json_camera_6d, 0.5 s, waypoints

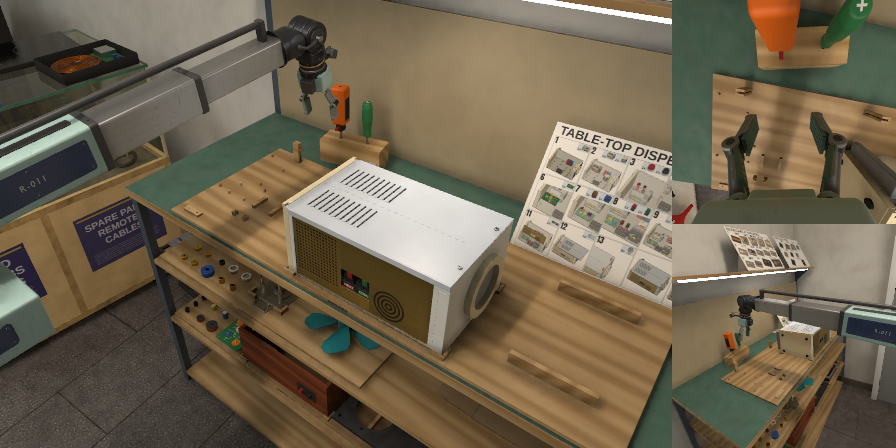R -39 -295 1440, 13 64 76, 89 26 -37, 66. Base. Camera 829, -2 -80 -60
{"arm": {"position": [-0.039, -0.295, 1.440], "rotation": [0.430, -0.723, 0.541, 0.894, 0.257, -0.367], "gripper": 0.066}, "base": [0.000, 0.000, 0.000]}

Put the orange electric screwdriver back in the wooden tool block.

{"arm": {"position": [-0.061, -0.280, 1.395], "rotation": [0.430, -0.720, 0.544, 0.894, 0.257, -0.367], "gripper": 0.066}, "base": [0.000, 0.000, 0.000]}
